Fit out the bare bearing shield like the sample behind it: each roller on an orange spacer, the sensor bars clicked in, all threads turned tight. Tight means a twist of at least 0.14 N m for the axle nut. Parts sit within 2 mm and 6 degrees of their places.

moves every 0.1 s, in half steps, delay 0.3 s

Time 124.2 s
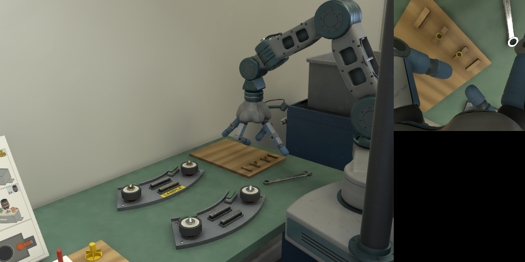C520 R541627561500600499427500431033t500474627i624500638m500526627r376500638e588524522

hold
R502512501502500501500t500505500m500496500
R504524500t500501500m500498499
R509530500502500501500t500504500m500496500
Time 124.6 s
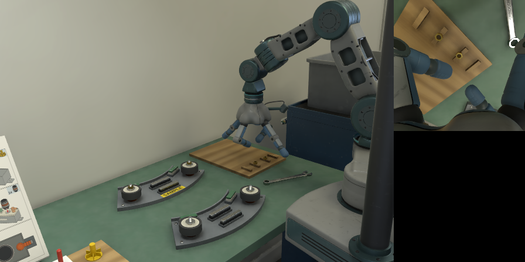C520 R541628561500600500428500431033t500474627i624500638m500526627r376500638e588524522

R509534500504500502500t500501499m500498499
R509536500t500502500m500498500
R507536499m500498499
R504534500501500503500t500499501m500500501
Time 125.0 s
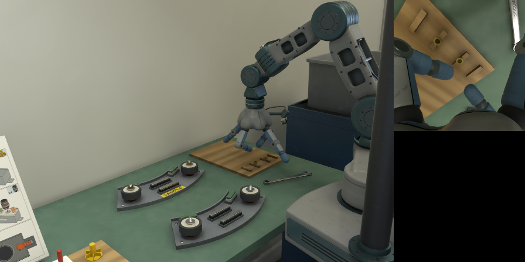C520 R542634561499600501428500431026t500477627i624500638m500522627r376500638e587525523

R503532499t500500501
R501528498
R498520499t500501500
hold
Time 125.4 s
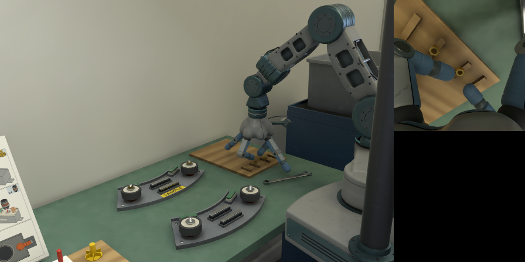C520 R543641561498600502428500431025t500477628i624500638m500521627r376500638e586527525

hold
hold
Rt500505500m500495500
hold
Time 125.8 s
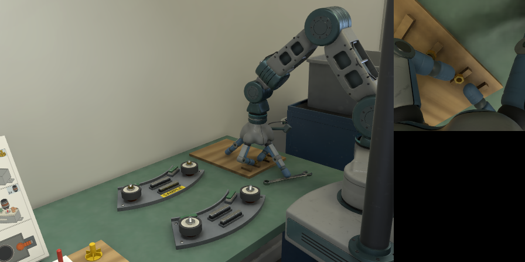C520 R543644561498600502428500431024t500478628i624500638m500522628r376500638e584528526

Rt500505500m500495500
Rt500505500m500495500
Rt500505500m500495500
Rt500505500m500495500
Rt500505500m500495500
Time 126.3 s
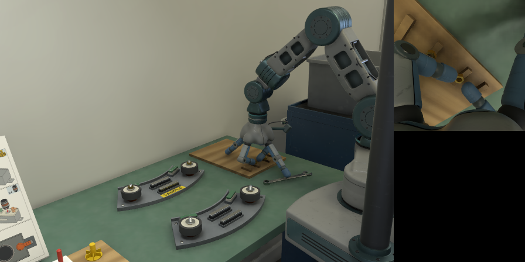C520 R543644561498600502428500431014t500484628i624500638m500517628r376500638e584528526

Rt500505500m500495500
Rt500501498m500499498
Ri497500502m500498496r503500502
R500494500i496500504r504500504
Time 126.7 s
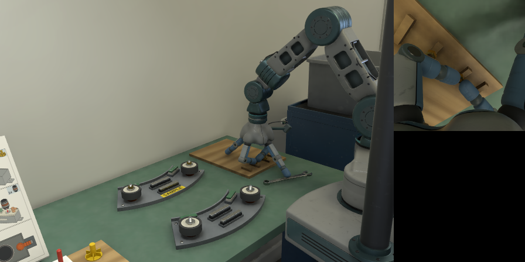C520 R543643561498600502428500431005t500489628i624500638m500512628r376500638e584528526

R500472500i495500505m500498498r505500505
R497442496501498498500t500501499i493500505r507500505
R494412490499492497500i496500503r504500503
R486404472506480501500
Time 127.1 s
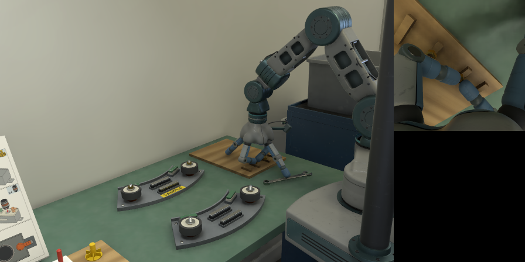C520 R543642561498600502428500431005t500488627i621500641m500512627r379500641e586527525

R475414450522464510500i496500503r504500503
R470434434534456516500
R471454432538454518500
R468466430530450512500
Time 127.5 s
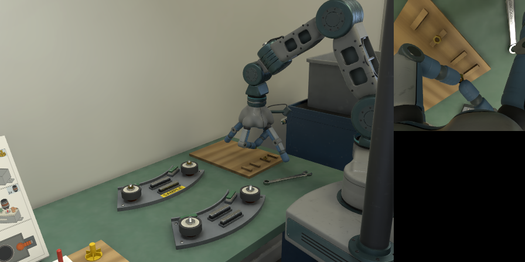C520 R541625557496600506435502424005t500488627i616500645m500512627r384500645e594520514

R457468420518442501500
R450472409509434491500
R448478403507430488500
R448484403508430490500
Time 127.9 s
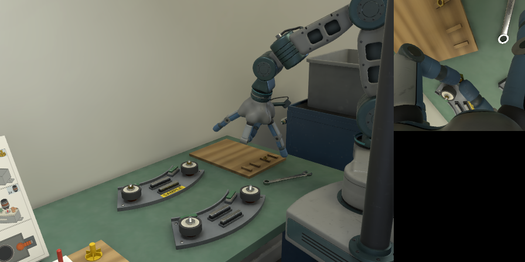C520 R533615542480595525465517408005t500488627i613500647m500512627r387500647e604516504

R448488403509430491500
R448494403509430491500
R448498403508430493500
R448502403507430495500
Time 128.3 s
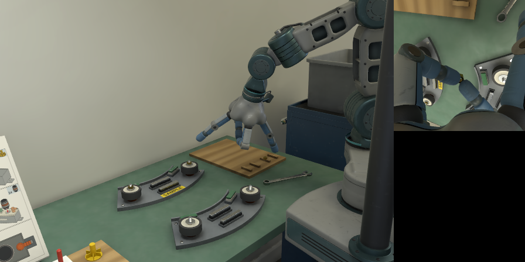C520 R522610522475595520516524404005t500488627i612500647m500512627r388500647e601516504

R448506403509430496500
R448512403511430497500e444508481
R448518403511430497500e441510475
R450524404510432494500
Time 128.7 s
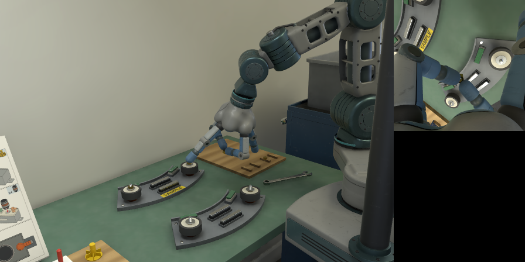C520 R511610501472595513562528427005t500488627i612500647m500512627r388500647e591516503

R450530409509434491500
R453536420506440481500
R460540431501448464500
R466546445500458459500
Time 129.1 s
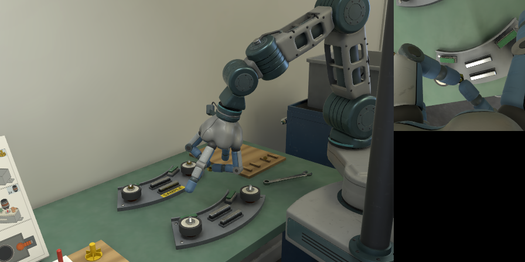C520 R500614481471596506591529470005t500488627i612500647m500512627r388500647e576519497

R471552457500468466500
R481550472500478479500
R493540485499488493500
R498526495
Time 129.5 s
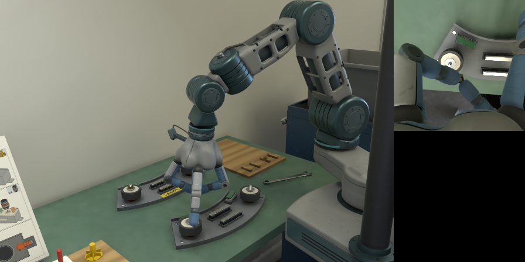C520 R492624467494600501600506505005t500488627i612500647m500512627r388500647e553526489

hold
R500502500
hold
hold
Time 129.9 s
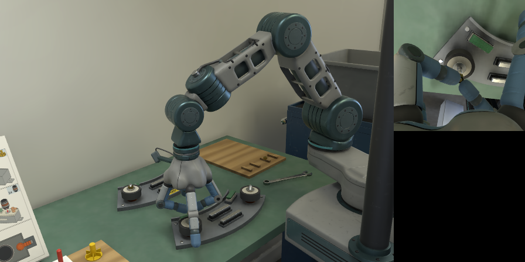C520 R491631464501600501599499513005t500488627i612500647m500512627r388500647e547528487

R499502502
R498504504
R497506505
R498508504
R500508500
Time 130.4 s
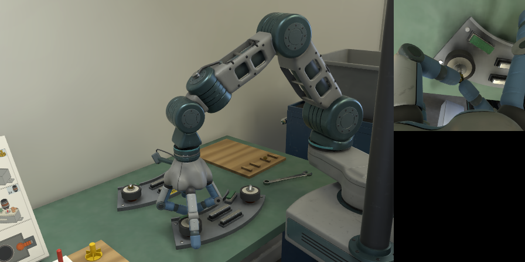C520 R490632464500600500599500513005t500488627i612500647m500512627r388500647e547529487

R500510500
R500510500
R500500500
hold
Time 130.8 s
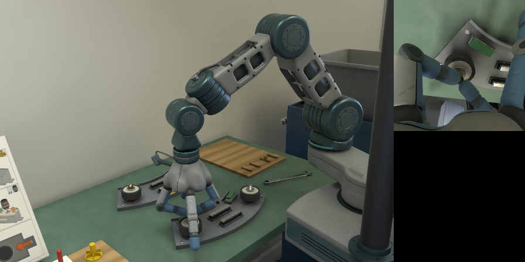C520 R490633464500600500599500513005t500488627i612500647m500512627r388500647e546529487

hold
hold
hold
hold
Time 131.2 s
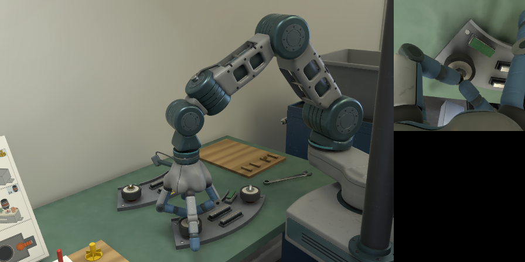C520 R490633464500600500599500513005t500488627i612500647m500512627r388500647e546529487

hold
R503502499
R503504499
R501506498497500501500
R500508500
R499508502500500500500
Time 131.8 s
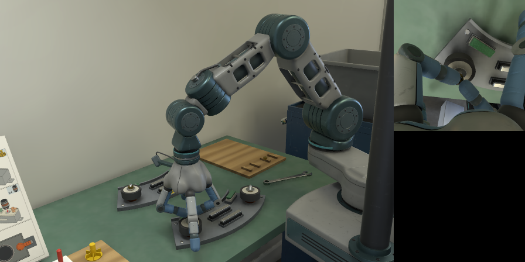C520 R490634464500600500599500513005t500488627i612500647m500512627r388500647e546529487

hold
R500502500
R500500500
hold
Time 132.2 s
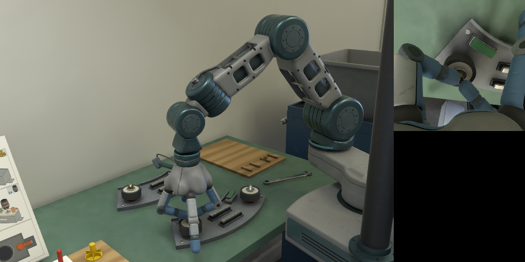C520 R490635464500600500599500513005t500489627i612500647m500512627r388500647e546530487

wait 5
R498500499500508500500
R498500499500548500500
R498500499500594500500
R498500499500618500500t500501500i499500501r501500501
R498500499500622500500m500497498
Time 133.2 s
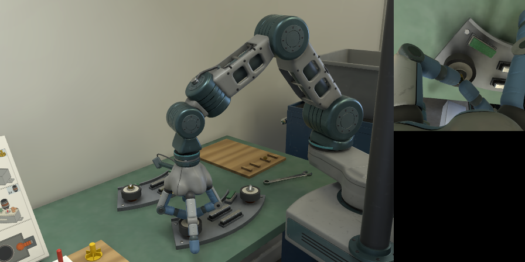C520 R490635464500600500600500499005t500489627i612500647m500513627r388500647e546529487

R497500501500622500500
R497500501500624500500i500500499r500500499
R497500501498624499500i501500499r499500499
R497500501498622499500i500500499r500500499
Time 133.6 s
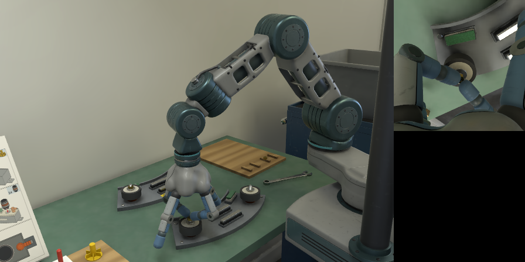C520 R490635464500600500564500423005t500489627i612500648m500513627r388500648e546529487

R499500502500622500500
R499500502500624500500
R499500502498624499500
R497500501498622499500
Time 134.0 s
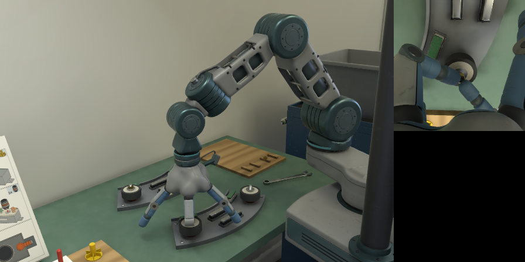C520 R490635464500600500480500402005t500489628i612500648m500512627r388500647e546529486

R497500501498620499500
R498500499500620500500
R498500499500622500500
R498500499498622499500
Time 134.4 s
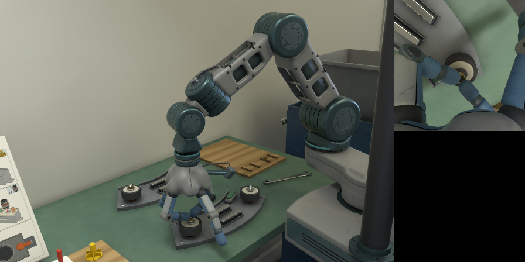C520 R490635464500600500411500454005t500488628i611500647m500512627r389500647e545528486

R498500499498622499500
R497500501498622499500
R497500501500620500500
R496500500500620500500
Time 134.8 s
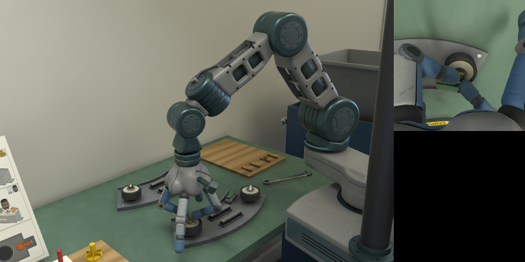C520 R491635464500600500409500541005t500488628i611500647m500512627r389500647e545528486

R496500500500622500500
R497500501500622500500
R499500502500622500500t500502498i500500501m500499499r500500501
R499500502498622499500
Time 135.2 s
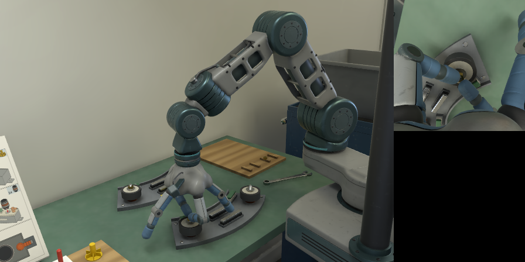C520 R490635464500600500474500597005t500488628i611500647m500511627r389500647e544527486

R499500502498622499500
R500500500500614500500
R500500500500572500500
R500500500500526500500
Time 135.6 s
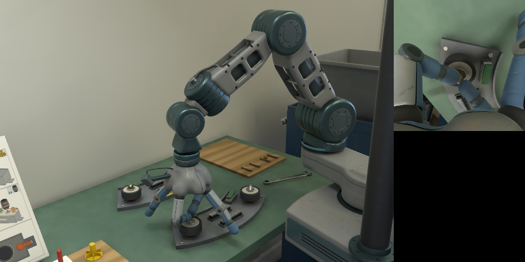C520 R490635464500600499559501581005t500488628i612500648m500512627r388500648e544527486

hold
hold
Rm500499499
Rt500501500m500499500
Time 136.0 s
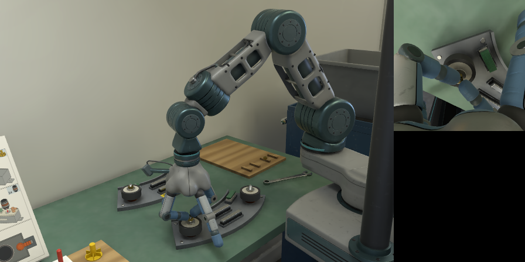C520 R490635464500600500582500558005t500488628i612500648m500512627r388500648e544526486

Rt500499500m500501500
Rt500496500m500503500
Rm500504500
Rt500497500i505500496m500503500r495500496
Ri509500493r491500493
Ri510500492r490500492
R500500500500492500500i508500494r492500494
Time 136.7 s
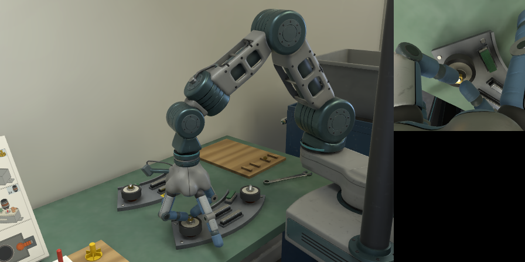C520 R490635464500600500581500558011t500485628i612500648m500515627r388500648e544526486

R500500500500450500500i505500496r495500496
R500500500500406500500
R500500500500382500500
R500500500500378500500i501500499r499500499
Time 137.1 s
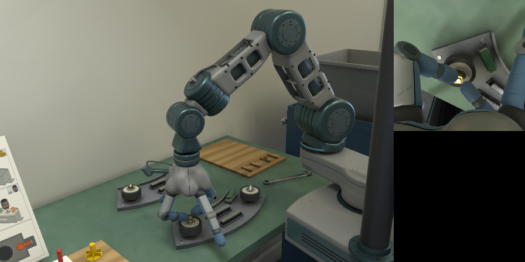C520 R490635464500600500578500563013t500484628i622500640m500516627r378500640e544526486

R500500500500378500500
R500500500500378500500
R500500500500378500500
R500500500499378502500
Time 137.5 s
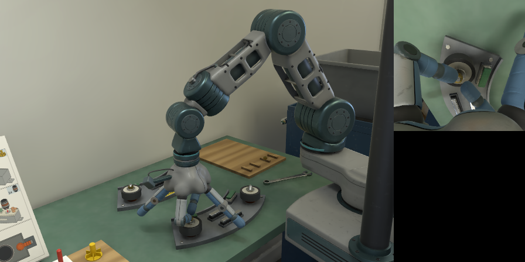C520 R490635464500600500504500600013t500484628i624500639m500516627r376500639e544526486

R500500500499378502500
R502500501502378501500
R500500500502378501500
R501500498500378500500e505504503
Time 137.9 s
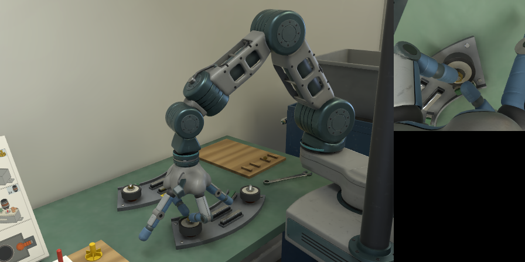C520 R490635464500600499425501566013t500484628i624500638m500516627r376500638e544526486

R500500500500378500500
R502500501502378501500
R500500500502378501500
R500500500500376500500
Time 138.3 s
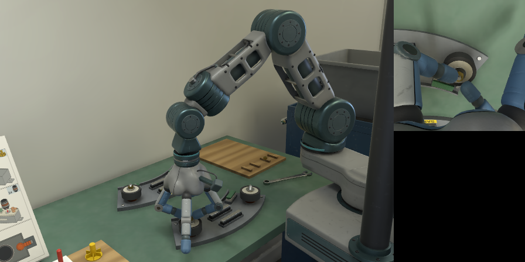C520 R490635464500600499402500482013t500484628i624500638m500516627r376500638e544527486

R500500500500378500500
R500500500500378500500
R500498500502378501500
R500498500502378501500
